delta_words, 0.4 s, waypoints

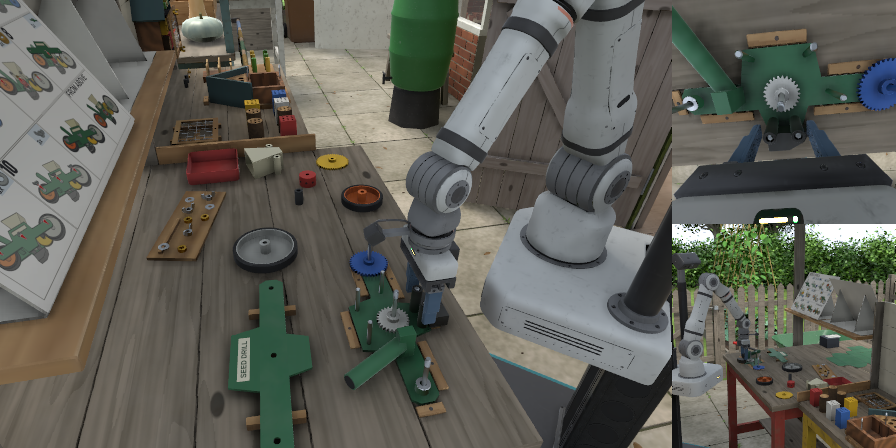R 140 523 529, 0 100 0, -22 0 98, 64. Base. Camera 568, 0 57 82, 100 0 0

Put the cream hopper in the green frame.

R left 1 up 35 away 2 tipaway 0
